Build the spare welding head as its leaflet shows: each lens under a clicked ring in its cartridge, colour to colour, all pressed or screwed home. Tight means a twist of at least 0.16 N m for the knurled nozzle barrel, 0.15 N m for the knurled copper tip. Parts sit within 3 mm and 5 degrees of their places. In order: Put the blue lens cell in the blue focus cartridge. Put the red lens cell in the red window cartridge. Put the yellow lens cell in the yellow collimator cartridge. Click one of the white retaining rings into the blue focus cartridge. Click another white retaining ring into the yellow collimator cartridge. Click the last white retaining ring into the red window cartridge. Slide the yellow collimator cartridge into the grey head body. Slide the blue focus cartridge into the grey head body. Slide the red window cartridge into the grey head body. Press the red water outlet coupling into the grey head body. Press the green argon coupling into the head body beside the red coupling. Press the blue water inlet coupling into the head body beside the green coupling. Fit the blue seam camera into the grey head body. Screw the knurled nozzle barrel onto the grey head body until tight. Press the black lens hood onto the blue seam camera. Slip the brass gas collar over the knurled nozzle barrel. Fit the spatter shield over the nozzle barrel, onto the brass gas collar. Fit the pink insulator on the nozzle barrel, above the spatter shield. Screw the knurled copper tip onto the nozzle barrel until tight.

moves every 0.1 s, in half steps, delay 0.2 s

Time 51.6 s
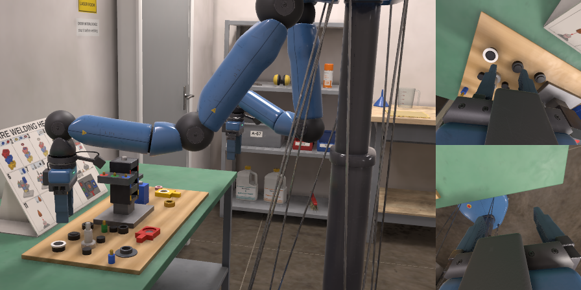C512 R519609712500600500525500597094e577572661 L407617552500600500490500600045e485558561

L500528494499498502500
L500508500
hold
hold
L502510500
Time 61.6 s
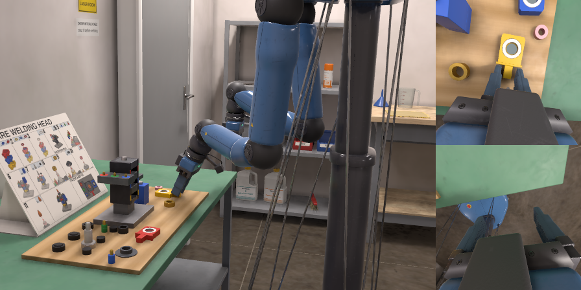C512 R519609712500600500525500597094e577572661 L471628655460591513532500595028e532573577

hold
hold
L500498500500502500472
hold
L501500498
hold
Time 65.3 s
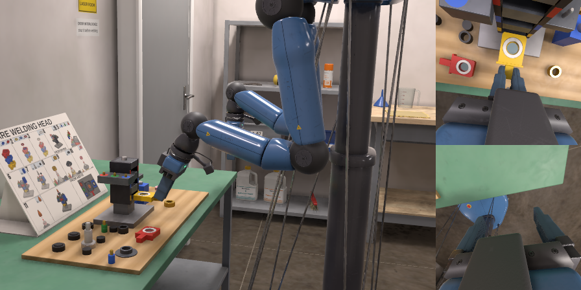C512 R519610713500600500525500597094e577572661 L461614599459591511525500597015e557571558

L488498503
L492500502
L496500501
hold
hold
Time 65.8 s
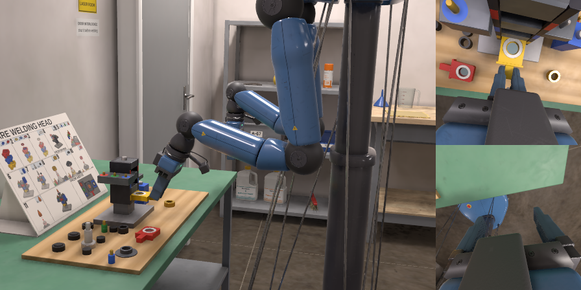C512 R519610712500600500525500597094e577572661 L459614600459591511525500597015e555572560

L486498503
L471498507
L463500509
L465500509
L471500507
L479500505
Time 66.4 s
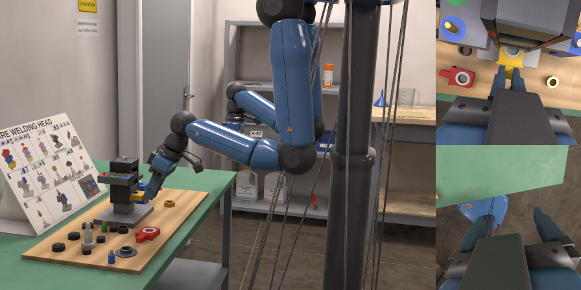C512 R519609712500600500525500597094e577572661 L453614601459591511525500597015e548573563

L484500504
L490500502500500500510
L494500501
hold
hold
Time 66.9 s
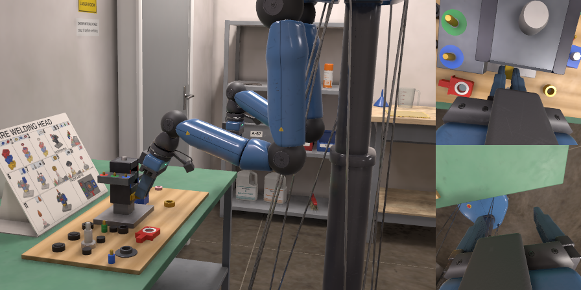C512 R519609712500600500525500597094e577572661 L448614602459591510525500597015e544573565

hold
hold
hold
hold
L530498495
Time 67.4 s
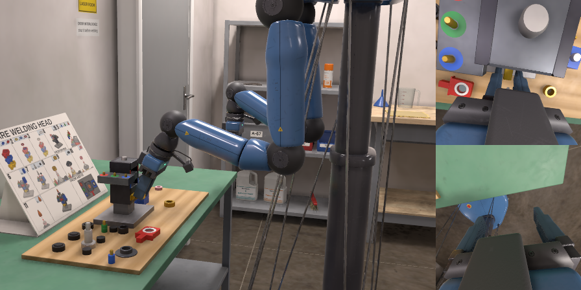C512 R519610712500600500525500597094e577572661 L448614603459591510525500597025e544573565

L558498492500506500529
L566494514499532496500
L559488545496558493500
L538486567493576489500
L514484579493584489500
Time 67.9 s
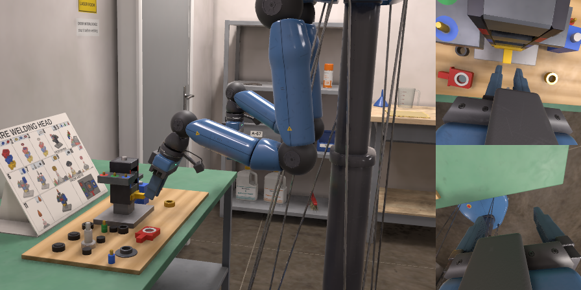C512 R519609712500600500525500597094e577572661 L459613604463591516540500591025e552572561

L502486582491586490500
L498488581489588490500
L495492578490588492500
L490498573489586497500
L482504568489586499500
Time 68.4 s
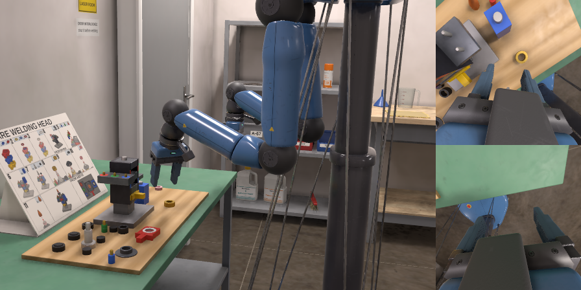C512 R519610713500600500525500597094e577572661 L463609626490596527594500534054e532574571

L474512567488586501500
L467518564488586503500
L462520563489586505500
L462520561491586506500
L461522559492586508500
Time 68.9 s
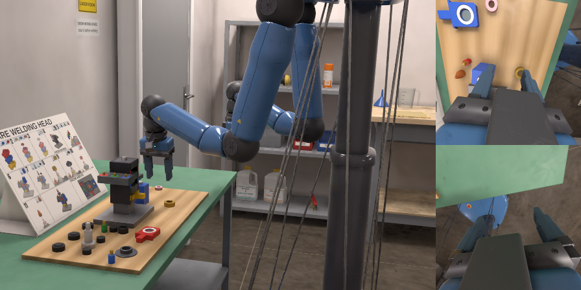C512 R519609712500600500525500597094e577572661 L456612644508598516589500454054e511568588

L460522562493586512500
L458520562495584512500
L456520563497584513500
L458522562499582513500
L469528547501564510500
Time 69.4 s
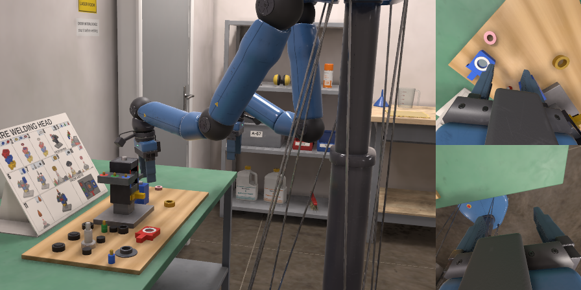C512 R519609712500600500525500597094e577572661 L445619662507600501527499404054e497555607

L479530530502540508500
L489520513503518505500
hold
L502500500500500502500
L500500500500500500500
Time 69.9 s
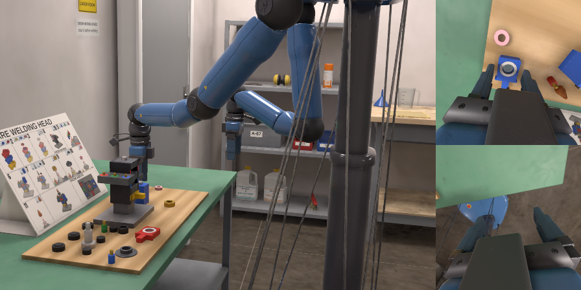C512 R519610713500600500525500597094e577572661 L439625671500600500484500401054e492548614

L500500500
L500502500
L500514500500498500500
L498524499
L498520499500498500500
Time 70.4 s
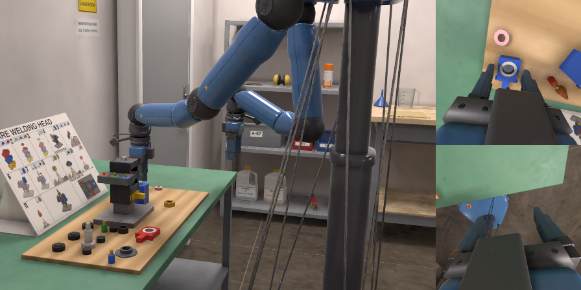C512 R519610713500600500525500597094e577572661 L439626671500600500484500401054e492547615

L500514500
L500510500
L500506500
hold
hold
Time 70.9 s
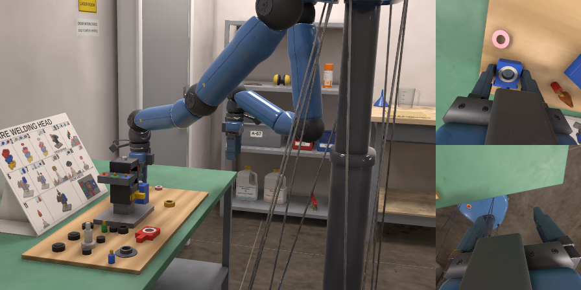C512 R519610712500600500525500597094e577572661 L439630671500600500486500401054e491545616

L500498500500500500460
L500498500500500500460
L500500502500500500460
hold
L500498500500500500460
L500498500500500500490
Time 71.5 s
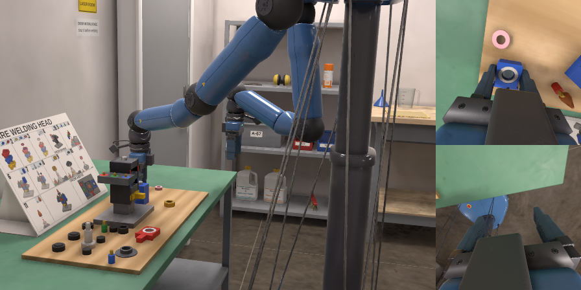C512 R519610712500600500525500597094e577572661 L439630671500600500486500401044e490545617

L500500500500500502490
L500500500500500502490
hold
hold
hold
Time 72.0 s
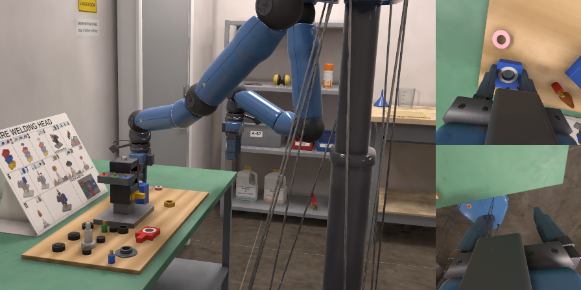C512 R519610713500600500525500597094e577572661 L439630671500600500486500401044e491545616

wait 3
L500492500
L500484498500496500500
L500486498500478500500
L500492498500456500500
L497492497500436500500
L497492495500424500500
L497494495500420500500
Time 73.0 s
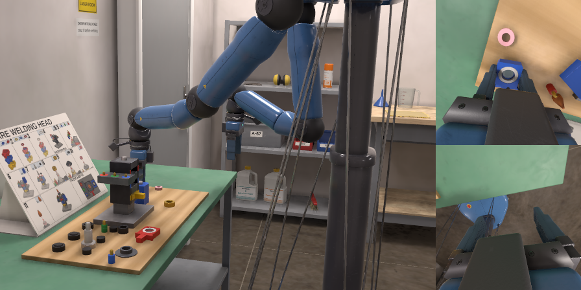C512 R519610712500600500525500597094e577572661 L438628671500600500510500400044e492547615

L495492497500418500500
L495492497500418500500
L497492497500418500500
L497492495500418500500
L497492495500418500500
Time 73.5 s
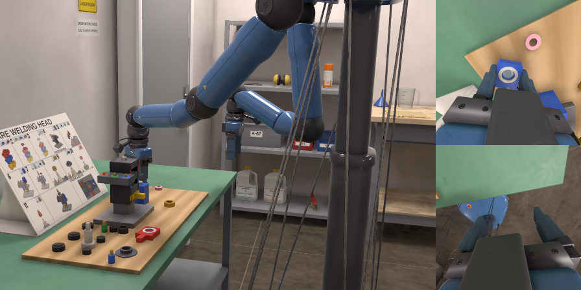C512 R519610712500600500525500597094e577572661 L437626670500600500577500436044e491547614

L497492497500418500500
L497494497500418500500
L497492495500418500500
L497492495500418500500
L497492497500420500500
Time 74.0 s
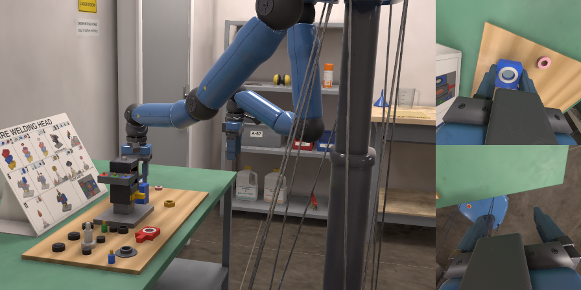C512 R519610712500600500525500597094e577572661 L436624668500600500600500509044e491548613

L497496497500422500500
L497506497500440500500
L498516499500460500500
L498512500500480500500
L500502500500494500500
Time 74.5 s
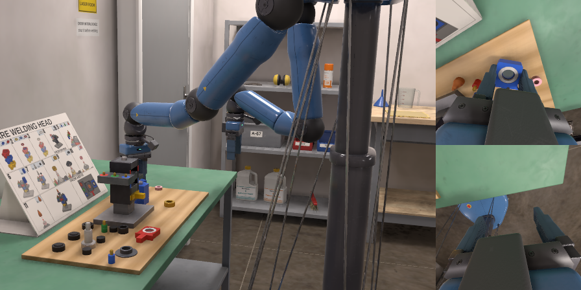C512 R519610712500600500525500597094e577572661 L435624667500600500573500569044e491548613

L500498500
hold
L500500500
L500510500
L500520500
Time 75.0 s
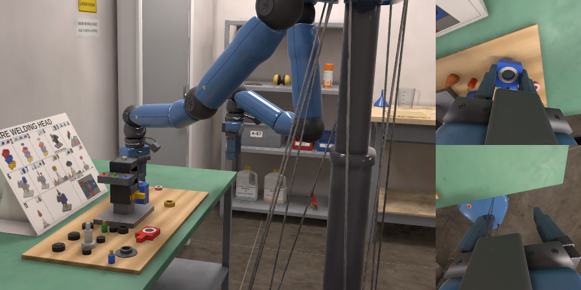C512 R519610712500600500525500597094e577572661 L435626667500600500568500573044e490547613

L500520500
L500514500
L500508500
L500504500500500500510
L500502500500500500508
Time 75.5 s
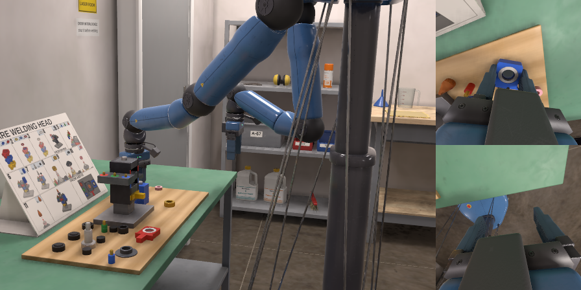C512 R519610713500600500525500597094e577572661 L435630668500600500568500573044e489545615

hold
hold
hold
hold
hold
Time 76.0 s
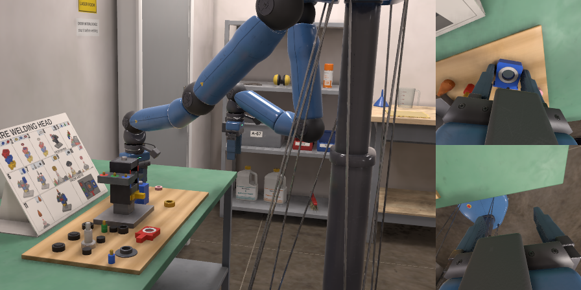C512 R519610712500600500525500597094e577572661 L435631668500600500568500573052e489545615

hold
hold
hold
L502498500
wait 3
L501474498503500505500
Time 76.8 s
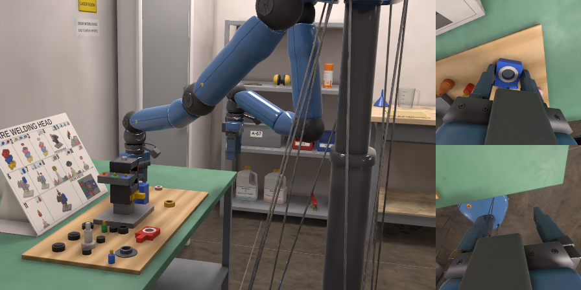C512 R519610713500600500525500597094e577572661 L435631667500600500568500573052e489545615

L505448495508500508476
L512454489514500513500
L518476483520500524500
L524490480526500529500
L522490480528500530500
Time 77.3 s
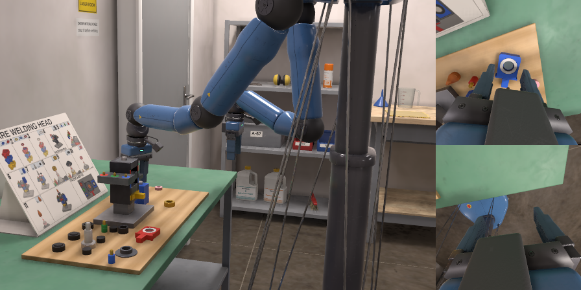C512 R519610713500600500525500597094e577572661 L436622666491599508568500573052e501559603

L520496481528500530500
L520512481526500529500
L516518483520500522500
L510512491511500512500
hold
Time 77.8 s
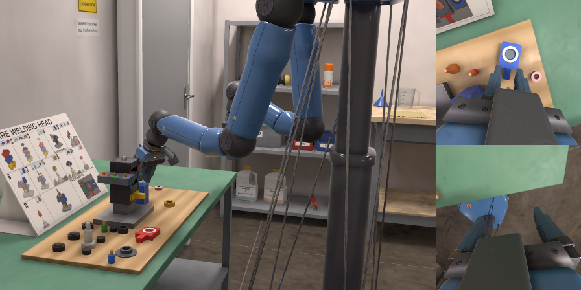C512 R519609712500600500525500597094e577572661 L442622661466589532568500573028e520571585

hold
hold
hold
L500512500
L500524500
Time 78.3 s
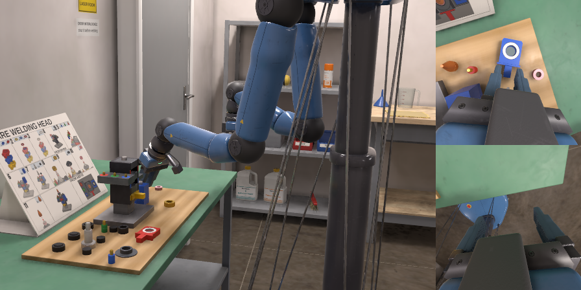C512 R519610713500600500525500597094e577572661 L443623660464587534568500573028e521571583

L502524500
L500516500
L500510500
L500504500
L502502500
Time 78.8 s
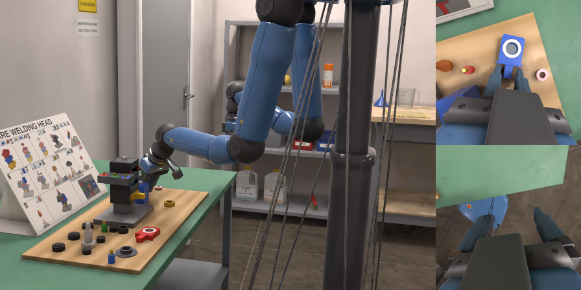C512 R519610712500600500525500597094e577572661 L443628660464587534568500573028e521571584

L500500500500500500472
L500500500
hold
hold
hold
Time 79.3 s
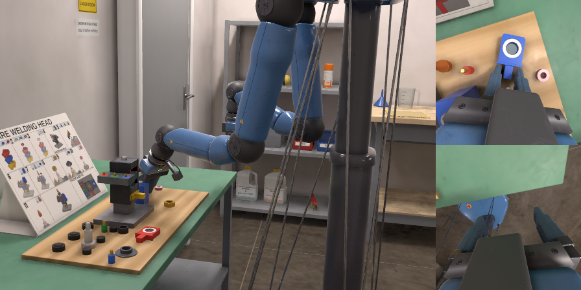C512 R519610712500600500525500597094e577572661 L443629660464587534568500573015e521571584

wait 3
L500492500
L502480500
L504460493500498500500
L510442483500494500500
L522432464500490500500
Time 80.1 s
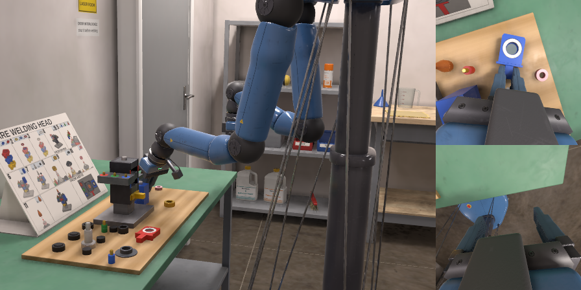C512 R519610713500600500525500597094e577572661 L443626660464587534568500573015e522571583

L534426446500484500500
L539424434500482500500
L540426432500482500500
L542432431500480500500
L544438429498480500500
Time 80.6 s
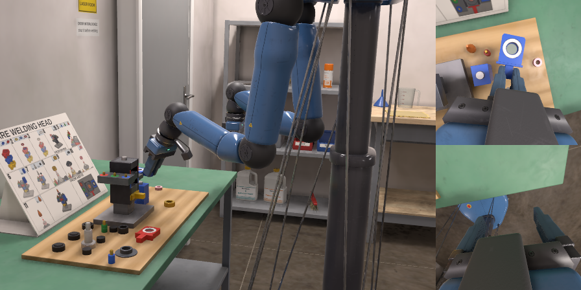C512 R519610712500600500525500597094e577572661 L451606647460587530559500581015e531574574

L546454422498480500500
L551474415500478500500
L553500410500478500500
L555522410500480500500
L554534412500480500500
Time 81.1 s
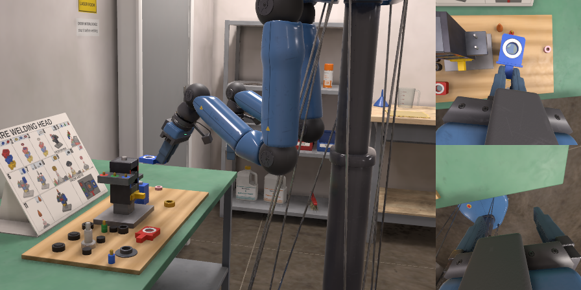C512 R519610713500600500525500597094e577572661 L464594625455587521542500591015e546573559

L545538416500482500500
L509534421498486500500
L473524433500488500500
L453512460
L449504484
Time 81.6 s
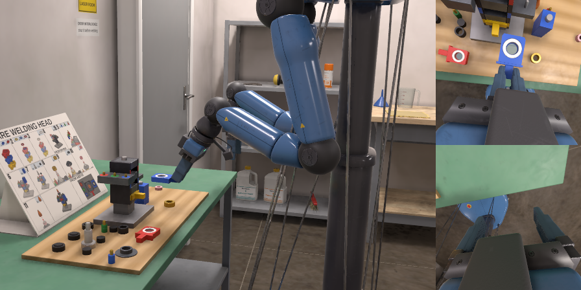C512 R519609712500600500525500597094e577572661 L472603602452587513527500596015e564567550

L466500496
hold
hold
hold
hold
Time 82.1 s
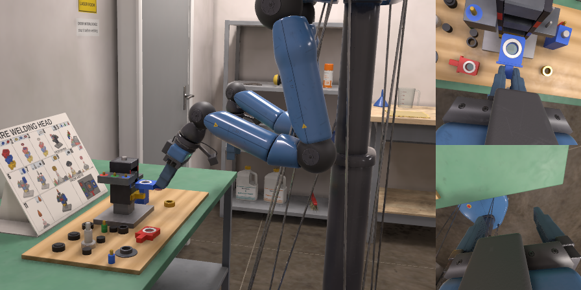C512 R519610713500600500525500597094e577572661 L463604599452587513525500597015e562569555

hold
L499500502
L500500502
hold
hold
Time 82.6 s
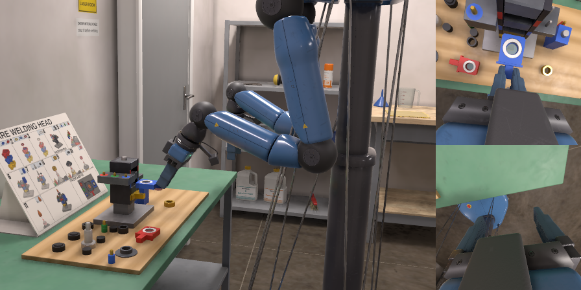C512 R519610713500600500525500597094e577572661 L464604599452587513525500597015e561569555

hold
L494498501500500502500
L486498503
L484500504
L486500503
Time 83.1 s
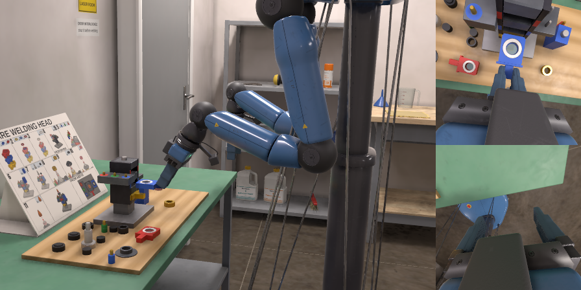C512 R519609712500600500525500597094e577572661 L463604599451586513525500597015e561570556

L486498503
L488498503
L494500501
hold
hold
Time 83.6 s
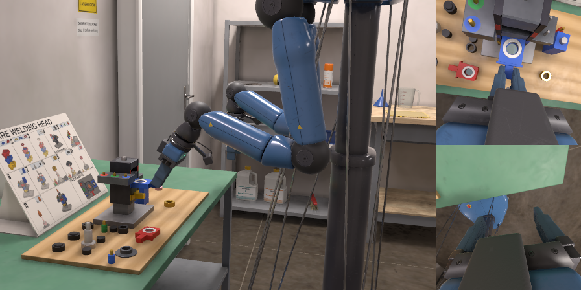C512 R519609712500600500525500597094e577572661 L459604600451586513525500597015e558571558

hold
L484498504
L469498508
L463500509
L465500509
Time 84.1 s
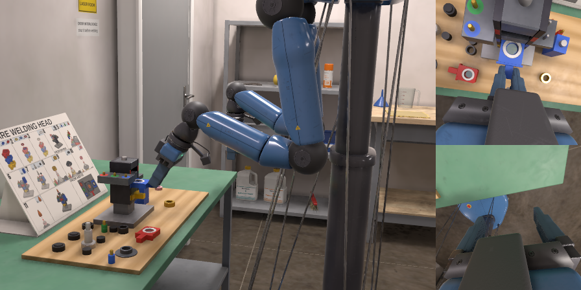C512 R519609712500600500525500597094e577572661 L456604601451586513525500597015e555572560

L471498507
L479498505
L487498505
L491500504500500500510
hold
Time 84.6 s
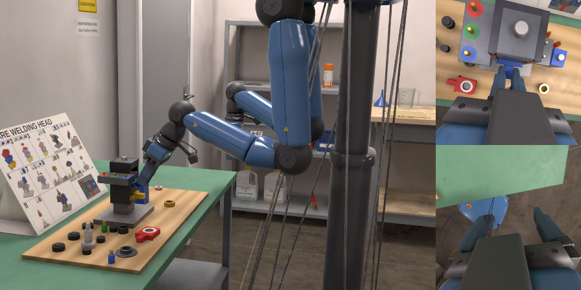C512 R519610712500600500525500597094e577572661 L449604602451587513525500597015e548573563

hold
hold
hold
hold
hold
